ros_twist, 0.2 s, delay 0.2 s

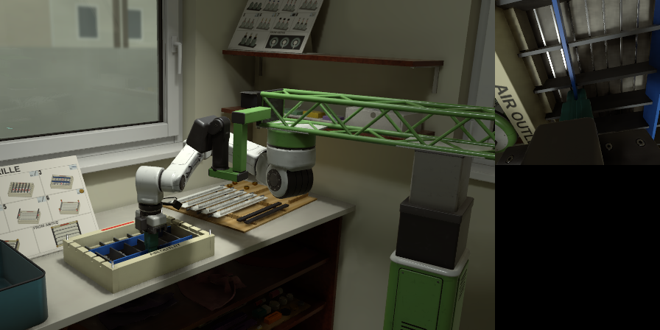R 664 233 46, 0 0 -100, 98 -20 0, 3. Base. Camera -322 1280 678, 51 -82 -25, -84 -54 3

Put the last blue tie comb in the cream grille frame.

twist: {linear: {x: 0.000, y: 0.000, z: 0.000}, angular: {x: 0.00, y: 0.00, z: 0.00}}
gripper: {position: 0.014}
cmd_vel: {linear: {x: 0.000, y: 0.000}, angular: {z: 0.00}}
